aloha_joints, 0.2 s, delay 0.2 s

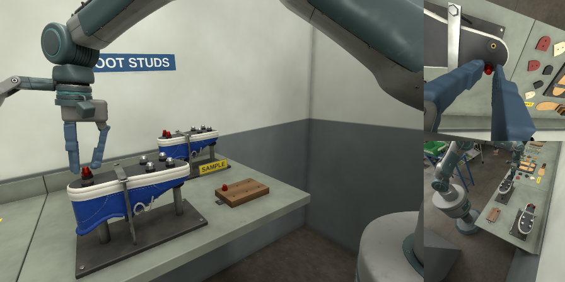R joints -29 42 68 6 65 39, 624 353 200, 3 13 -99, 22 97 13, 20. Torso joints 135. Camera 88 420 353, 74 -63 -25, -66 -75 -7
[-0.501, 0.727, 1.186, 0.110, 1.139, 0.684, 0.23, 0.135]

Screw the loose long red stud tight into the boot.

[-0.491, 0.793, 1.066, 0.140, 1.317, -0.287, 0.23, 0.135]
